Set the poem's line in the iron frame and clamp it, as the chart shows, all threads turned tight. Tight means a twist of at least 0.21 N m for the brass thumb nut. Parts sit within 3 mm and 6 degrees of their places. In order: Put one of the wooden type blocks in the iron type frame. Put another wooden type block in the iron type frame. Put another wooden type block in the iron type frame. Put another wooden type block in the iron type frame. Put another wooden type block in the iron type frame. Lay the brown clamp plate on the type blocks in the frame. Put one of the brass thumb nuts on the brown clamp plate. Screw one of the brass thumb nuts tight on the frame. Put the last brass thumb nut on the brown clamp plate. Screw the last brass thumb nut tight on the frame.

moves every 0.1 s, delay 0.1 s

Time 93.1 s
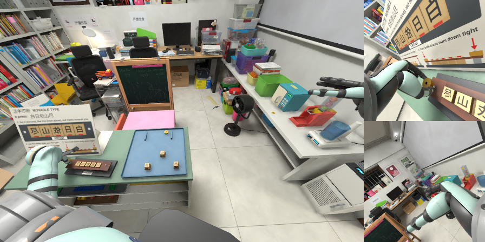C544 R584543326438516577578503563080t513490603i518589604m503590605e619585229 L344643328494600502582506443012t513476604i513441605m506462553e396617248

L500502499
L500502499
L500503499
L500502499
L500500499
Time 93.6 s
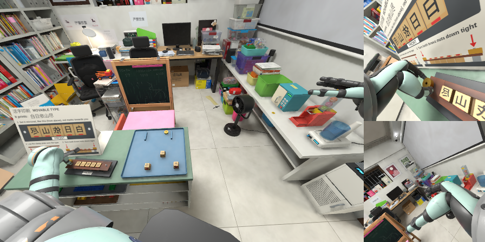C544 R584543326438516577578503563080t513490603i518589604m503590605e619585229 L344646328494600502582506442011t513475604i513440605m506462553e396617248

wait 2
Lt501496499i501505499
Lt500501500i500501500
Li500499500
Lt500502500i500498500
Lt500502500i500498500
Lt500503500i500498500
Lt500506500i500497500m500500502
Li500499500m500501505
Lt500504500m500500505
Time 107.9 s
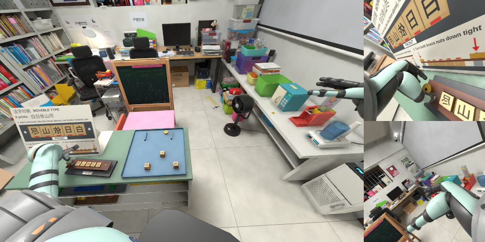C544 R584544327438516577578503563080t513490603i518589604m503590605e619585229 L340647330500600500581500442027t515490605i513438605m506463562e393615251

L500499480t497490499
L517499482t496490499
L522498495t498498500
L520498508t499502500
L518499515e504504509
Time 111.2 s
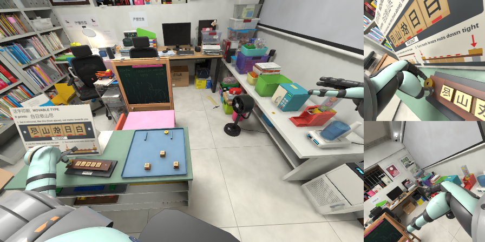C544 R584543326438516577578503563080t513490603i518589604m503590605e619585229 L343645328500600500582500442010t513475604i513442605m506463560e395616249

Lt503473488m500500497
Lt503479491i502522491
L500502499t503478490i501523490m500500497
hold
hold
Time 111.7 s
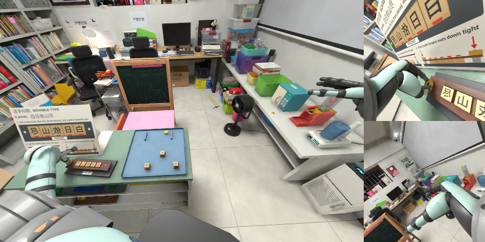C544 R584544326438516577578503563080t513490603i518589604m503590605e619585229 L343645328500600500582501442003t512470603i516446604m506463557e394616249

Lm500500498
hold
hold
L501503500m500499498
L501504500
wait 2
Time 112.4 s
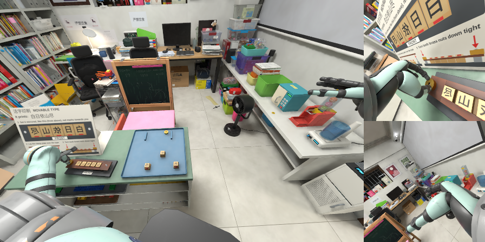C544 R584544327438516577578503563080t513490603i518589604m503590605e619585229 L343645328499600501582501442003t511470603i520447604m506462553e394616249

hold
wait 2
L501504500499505499500
L501504500499512499500
L501505500500517499500
L501505499500519499500
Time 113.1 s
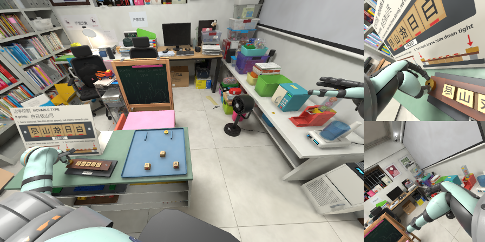C544 R584544327438516577578503563080t513490603i518589604m503590605e619585229 L343645328499600501574501433003t510470603i520447604m506462553e393615248

L501505499499519499500
L501505500499519499500
L501505500499519499500
L501505499499519499500
L501504499499519499500
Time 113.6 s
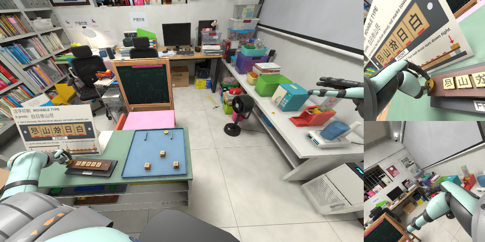C544 R584543327438516577578503563080t513490603i518589604m503590605e619585230 L343645328500600501546501411003t508470603i520447604m506462553e386608243

L501504499499519499500
L501504499499519500500
L502504499499519500500
L501504499499519499500
L501504499499519499500
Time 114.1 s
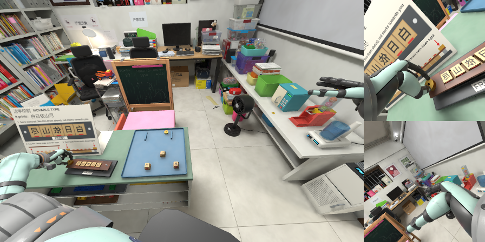C544 R584543327438516577578503563080t513490603i518589604m503590605e619585229 L343645328500600501512501401003t508470603i520447604m506462553e381603242

L501504499499519500500
L502504499499519500500
L502504499499515500500
hold
L501504499499502500500
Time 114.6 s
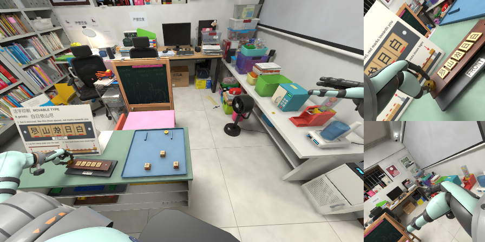C544 R584543326438516577578503563080t513490603i518589604m503590605e619585229 L343645328500600501481501402003t507471603i520448604m506462553e378599247

hold
hold
L502504499499503500500
L502505499499508500500
L501505499499511500500
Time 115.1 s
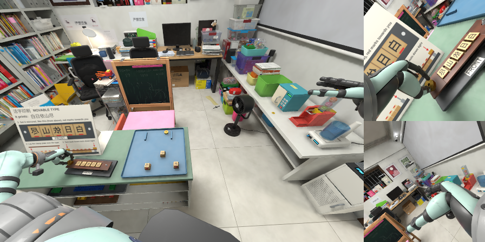C544 R584543327438516577578503563080t513490603i518589604m503590605e619585229 L343645328500600501477501403003t507471603i520448604m506462553e377599247

L501504499499511500500
L501504499499509500500
hold
hold
L501503498t507478491i497520491
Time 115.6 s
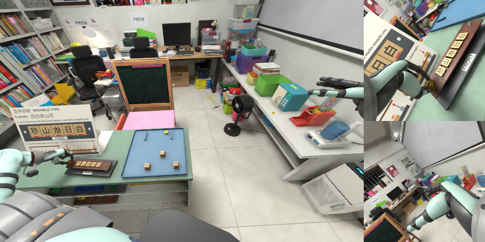C544 R584543326438516577578503563080t513490603i518589604m503590605e619585229 L343645328500600500464500407004t508471603i520448604m506462553e376597251

L501502498t506485495i496515494m500501502
L501501499t505501500i495501499m500502506
L501500499t505512502i496491501m500500507
L500499499t504513501i498489501m499499506
L500497499t504514501i497487501m500500504
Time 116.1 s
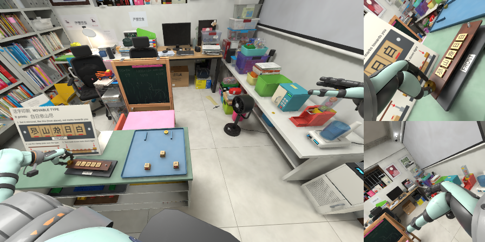C544 R584543326438516577578503563080t513490603i518589604m503590605e619585229 L343645328500600500464500407014t511478604i514441605m505463560e376597250

L500494499t503511500i499495500
L500490499t501503500i500499500
L501490498t499499500m500500501
L501491498i500501500
L500493499
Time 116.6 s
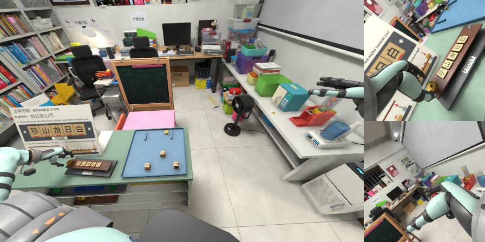C544 R584543326438516577578503563080t513490603i518589604m503590605e619585229 L344641328500600500464500407023t513486604i513436605m506463562e375596249

L500495500t500499500
hold
hold
hold
L500498498500489500500
L500499498500477500500
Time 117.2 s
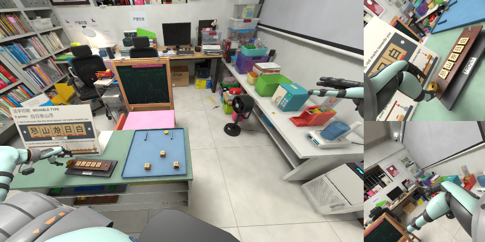C544 R584543326438516577578503563080t513490603i518589604m503590605e619585229 L343640328500600499466499406022t513485604i513437605m506463563e375596247

L500501498500466500500e510510479
L500501498501457500500
L500501498501453501500e515516485
L500501499501453501500
L500501500501456501500e519523507
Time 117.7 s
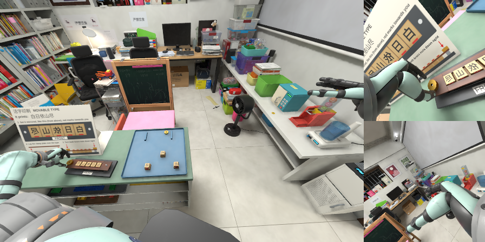C544 R584544327438516577578503563080t513490603i518589604m503590605e619585229 L343642328501600500539499408022t513485604i513437605m506463563e382603240

L500501500500462501500
L500503499500472501500
L500505499500482500500
L500506499499491500500
L500507498
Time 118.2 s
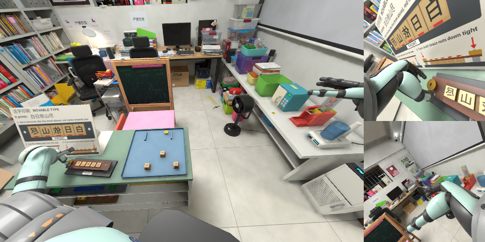C544 R584544326438516577578503563080t513490603i518589604m503590605e619585229 L343644328500600501581500442022t513485604i513437605m506463563e389611245

L500505499
L500502499
L500500499
hold
hold
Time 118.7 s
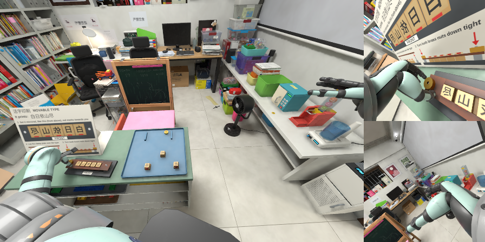C544 R584544327438516577578503563080t513490603i518589604m503590605e619585229 L343647327500600500582500442022t513485604i513437605m506463563e389612245

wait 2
L501499489
L503500481
L508500491
L514499507
L518499515i501503500
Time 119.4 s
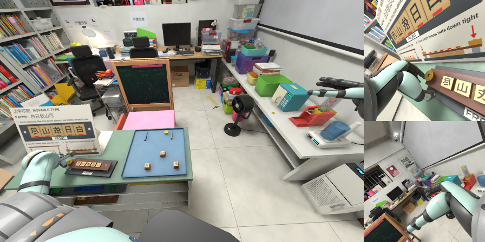C544 R584543327438516577578502563080t513490603i518589604m503590605e619585229 L345647324499600500582500442024t513485604i511432605m506463563e392613243

L517499518i503508500
L501498519i503514500
L484498517i502513500
L479498507501500500500t506494501i500503500
L480499494t510487501i499498500
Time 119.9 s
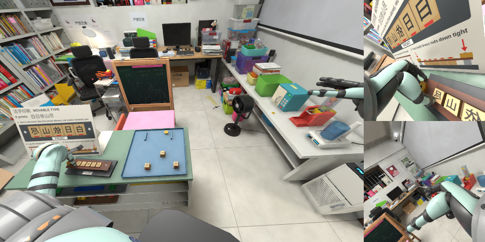C544 R584544327438516577578503563080t513490603i518589604m503590605e619585229 L344647333500600500581500442028t507493604i513440605m506463563e389612251

L481500486t504494500
L485498482
L500498479i500499500
L517499481t493490499
L522500494t497497499
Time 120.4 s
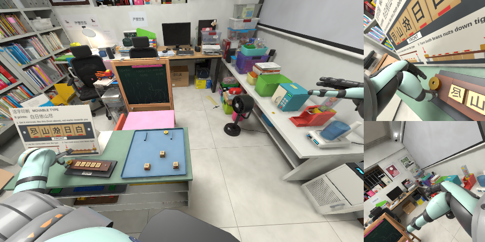C544 R584544326438516577578503563080t513490603i518589604m503590605e619585229 L339647325500600500582500442023t515486605i512437605m506463563e388611244

L520499508t499500500
L518499515t500502500
L517498520i502506500
L502498522i503511500
L487498522i504515500
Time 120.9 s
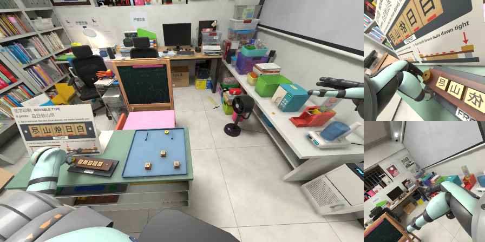C544 R584543327438516577578502563080t513490603i518589604m503590605e620585230 L349647329500600500582500443027t512484604i510427605m506463563e393614248

L482498507i503513499
L482498491i501503499
L482498483i499497500
L485498483
L499498488
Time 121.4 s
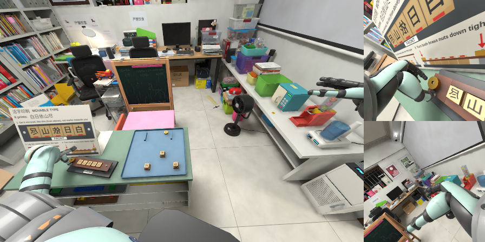C544 R584544326438516577578503563080t513490603i518589604m503590605e619585229 L338647328500600500582500442021t513485604i513439605m506463563e388610246

L513498494
L516495501i500499500
L512492507
L507494505
hold
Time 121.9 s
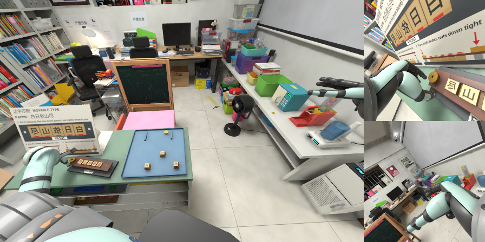C544 R584544327438516577578503563080t513490603i518589604m503590605e619585229 L343645328500600500582500442022t513485604i513437605m506463563e390612246

hold
hold
hold
hold
L502500506t500495500i500504500
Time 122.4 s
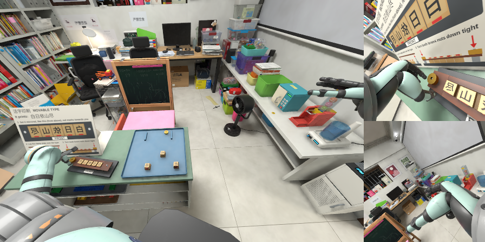C544 R584544327438516577578503563080t513490603i518589604m503590605e619585229 L344645328500600500582500442022t513485604i513437605m506463563e390612246

L504500512
L503499509i500504500
Lt500497500i500498500
Lt500497500i500498500
Lt500497500
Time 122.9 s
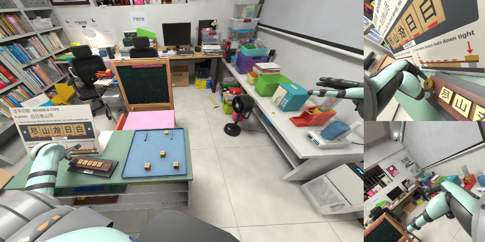C544 R584544326438516577578503563080t513490603i518589604m503590605e619585229 L345646331500600500582500442016t513479604i513439605m506463563e390613249

Lt500497500
L500499499t500496500
Lt500499500i500502500
Lt500490497i501511498m500500498
Lt502480493i503521494m500500497
Lt502477491i503523492
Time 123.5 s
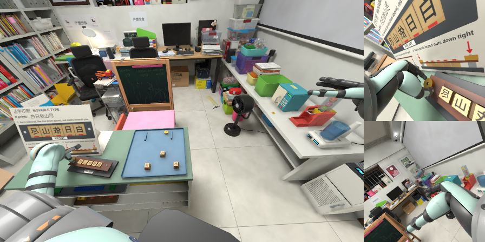C544 R584544327438516577578503563080t513490603i518589604m503590605e619585229 L345646332500600500582500442012t513476604i513440605m506463561e390613249

L500499499t502476491i503523492m500500497
Li503523492
Lt503474489i504525490m500500497
L499503498500500499500t502480491i502521492
L500503500t502479490i499521491m500500497
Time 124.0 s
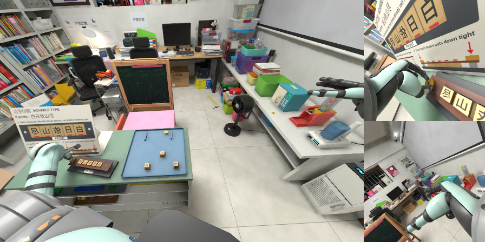C544 R584544327438516577578503563080t513490603i518589604m503590605e619585230 L345645332500600501582501442003t513470603i520446604m506463557e390613250

Lt502478490i497522491
hold
Li503523491m500499498
L500503498499501499500
L500504498499508499500
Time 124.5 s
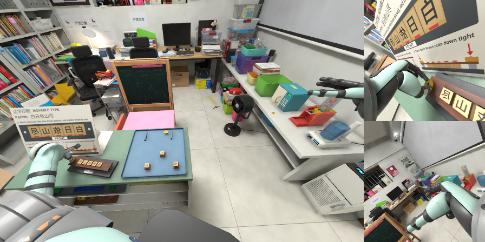C544 R584544326438516577578503563080t513490603i518589604m503590605e619585229 L345645332500600501581501441004t510471603i514446604m506462554e390612249

L499505497499515500500
L499505497499518500500
L499505497499519499500
L499506498499519499500
L500506499499519499500
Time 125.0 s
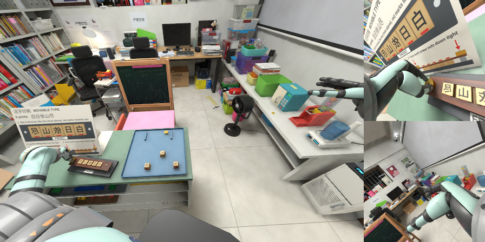C544 R584544327438516577578503563080t513490603i518589604m503590605e619585230 L344645332500600501561501421005t515471603i513445604m506462553e385608245

L500505499499519499500
L501505500499519499500
L501505500499519499500
L501505500499519500500
L502505500499520500500
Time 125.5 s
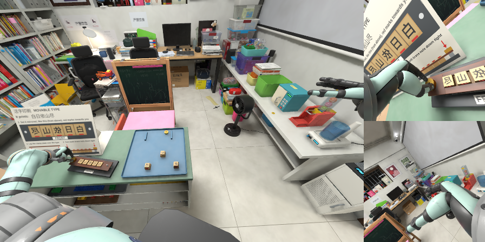C544 R584544327438516577578502563080t513490603i518589604m503590605e619585230 L344645332500600501530501405004t518471603i513445604m506462553e380601243

L502505500499520499500t498477489
L502505500499519499500
L503505500499520500500
L503505500499520500500
L503505500499519499500
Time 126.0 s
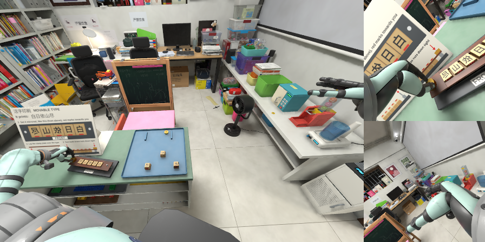C544 R584544327438516577578502563080t513490603i518589604m503590605e619585229 L344645332500600501491501400004t521471603i513446604m506462553e376597246

L503505499499512499500
hold
L504505499498502500500
hold
Lt496478490
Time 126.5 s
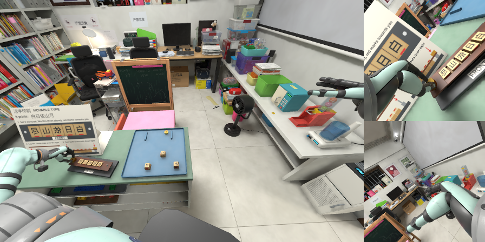C544 R584544327438516577578502563080t513490603i518589604m503590605e619585229 L344645332500600501482501402004t523471603i513446604m506462553e376596248

L504504499t494486494i503515494m500500502
L504503499t494502500i501501499m500503504
L504502499t492513501i500492501m500501508
L503501498t492514502i500490502
Lt491515501i500488502
L500499499i500496500m500499502
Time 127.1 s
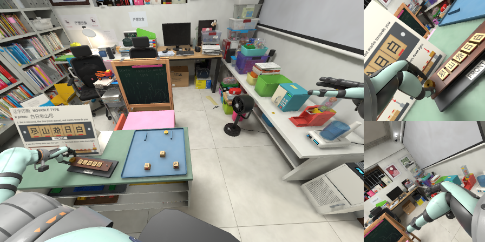C544 R584544326438516577578503563080t513490603i518589604m503590605e619585229 L345645331500600500481500402021t514484605i513437606m506464561e375596248

Lt498502500
Lt501499500
Lt501498500
hold
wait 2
L500492499
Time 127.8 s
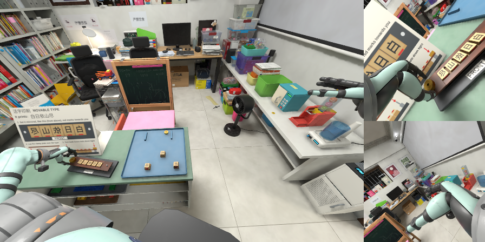C544 R584544326438516577578503563080t513490603i518589604m503590605e619585229 L345645331500600500480500402023t512485604i513436605m506463562e375596248

L502485500
L510478503502501502500
L521473507504502504500
L537480513509502508500e508510486
L550489519514503511500e520526486
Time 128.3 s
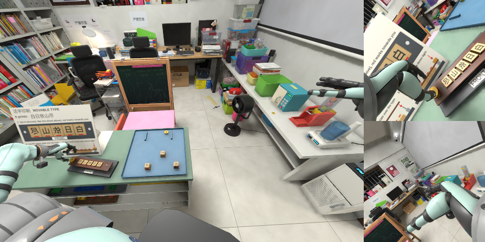C544 R584544327438516577578503563080t513490603i518589604m503590605e619585229 L351636334495600504479503402023t512485604i513436605m506463562e376595243

L556494521518504511500e528534489
L558497521519504510500e535538493
L557499522516505507500e535535501
L556499523513506502500e531528509
L556499523508506498500e526522516
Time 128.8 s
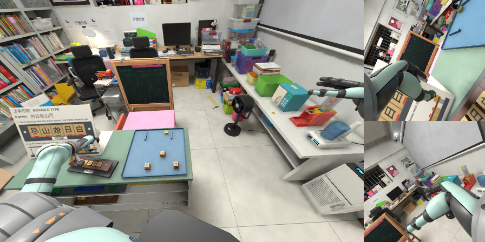C544 R584543326438516577578503563080t513490603i518589604m503590605e619585229 L381634348480592535469528409023t512485604i513436605m506463562e392614242

L556499523504506496500e522518522
L556499524502506495500e521516525
L556498524502506495500e522514527
L555498523501507496500e524512528
L555498523500507496500
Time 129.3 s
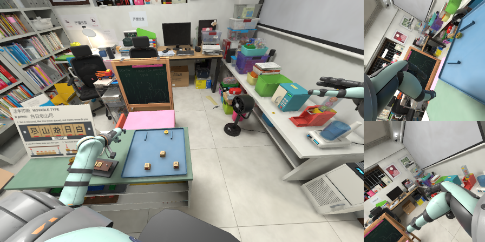C544 R584543326438516577578503562080t513490603i518589604m503590605e619585229 L413634362491590543462536415023t512485604i513436605m506463562e406622255

L555498524496506495500
L555498525490505495500
L554499526484505496500
L552499526480504498500e529491559
L546501522480503500500e531488553
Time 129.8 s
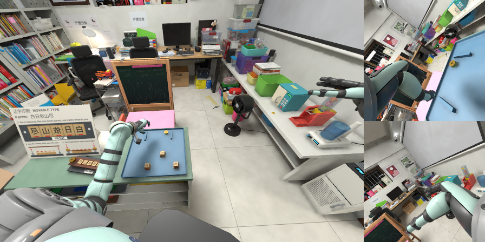C544 R584544326438516577578503562080t513490603i518589604m503590605e619585229 L444635376501597526455524414023t512485604i513436605m506463562e419622282

L539504518484503501500
L530507513489502501500
L522510509493501501500
L514513506496501500500
L507513503498501500500
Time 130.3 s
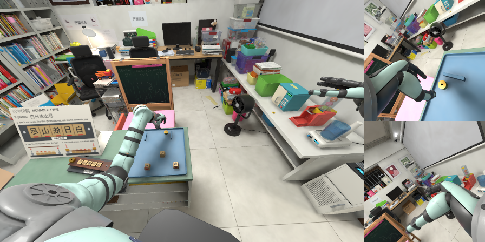C544 R584543326438516577578503563080t513490603i518589604m503590605e619585228 L462640383500600501452501412023t512485604i513436605m506463562e430617296

L503510501
L500508500500500500500
L499505499
L499503499
hold
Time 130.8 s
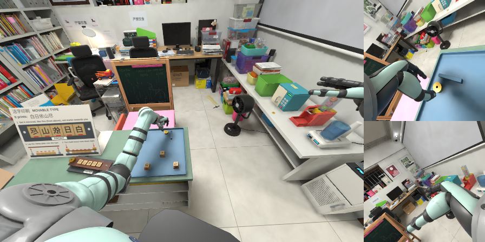C544 R584543326438516577578503563080t513490603i518589604m503590605e619585228 L463645384500600500451500413023t512485604i513436605m506463562e430617296

L500499499
hold
hold
L499502499
L500507499
L500510499
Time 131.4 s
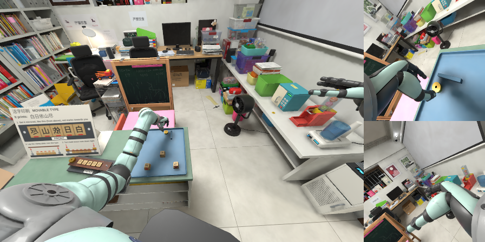C544 R584543326438516577578503563080t513490603i518589604m503590605e619585228 L463646384500600500451500413023t512485604i513436605m506463562e430617296

L500512499
L500513499
L499512499
L499509499
L500506499
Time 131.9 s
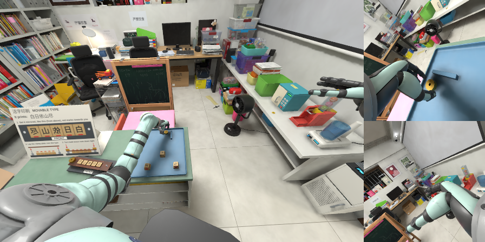C544 R584543326438516577578503563080t513490603i518589604m503590605e619585228 L464654384500600500451500413023t512485604i513436605m506463562e431618295

L500504499
hold
L499499499
L499499499
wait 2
Lt500498500i500502500
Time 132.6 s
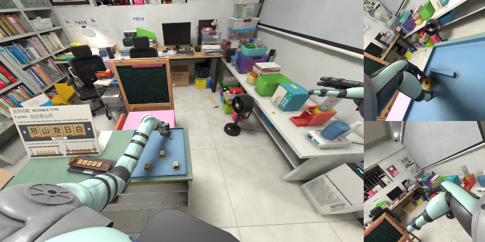C544 R584543326438516577578503563080t513490603i518589604m503590605e619585228 L464656384500600500451500413022t512485604i513437605m506463562e431618294

Lt500495500i500504500
Li500504500
Lt500496500i500504500
Lt500496500i500504500
Lt500496500i500504500
Lt500496500i500499500
Lt500498499i500503499
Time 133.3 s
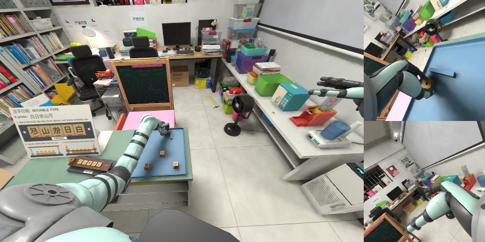C544 R584543326438516577578503563080t513490603i518589604m503590605e619585228 L464656384500600500451500413014t513479605i513441605m506463562e431618294

Lt501494498i501508498m500500498
Lt501491497i501512497m500500497
Li501510498
Lm500500497
Lt501490498
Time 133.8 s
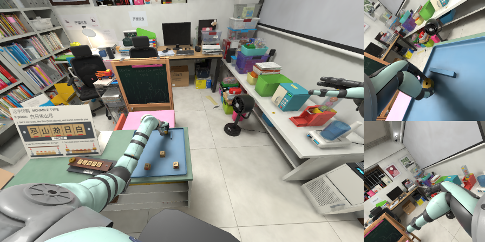C544 R584543326438516577578503563080t513490603i518589604m503590605e619585228 L464656384500600500451500413013t513478604i513443605m506463559e431618294

Lm500500497
hold
L500497499
L500492499m500500498
L500485499
L498472498502498499500
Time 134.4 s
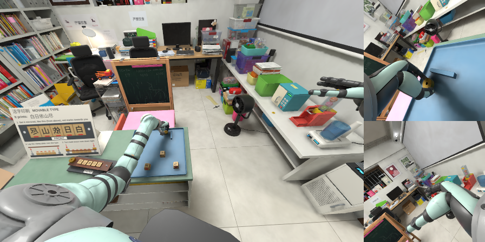C544 R584543326438516577578503563080t513490603i518589604m503590605e619585228 L464655384500600500451500413012t513478604i513443605m506463556e431618294

L495461495506496498500t500491498m500499498
L485460486515493497500
L474463475523491496500e484520453
L464474465525489496500e483521436
L457486460523487496500e485516429
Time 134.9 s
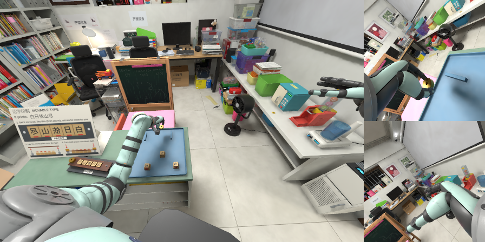C544 R584543326438516577578503563080t513490603i518589604m503590605e619585228 L456635377504596526462526411013t512478604i513443605m506462553e424625275

L454494459514486497500e489510435
L452498459505485498500e483501446
L452500460501484499500e483497452
L452500460499484499500e482493454
L452500459497484499500e486491457
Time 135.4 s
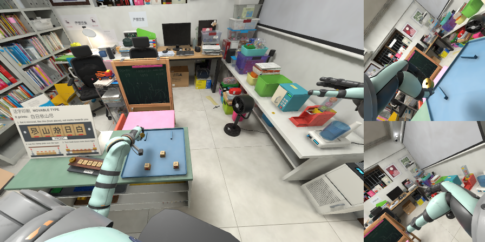C544 R584544326438516577578503563080t513490603i518589604m503590605e619585229 L433632358498590543486543411013t512478604i513443605m506462553e417627250

L452499459495484499500e484488462
L452499461487485498500e475485477
L453500465479487496500e471485493
L457502468477489494500
L462504471480491493500
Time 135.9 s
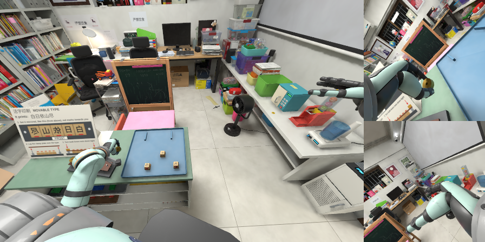C544 R584544327438516577578503563080t513490603i518589604m503590605e619585229 L407633336492597524514525404013t512478604i513443605m506462553e405620234

L470509478486493494500
L479514484491495496500
L489515490496497499500
L497514496
L500510499
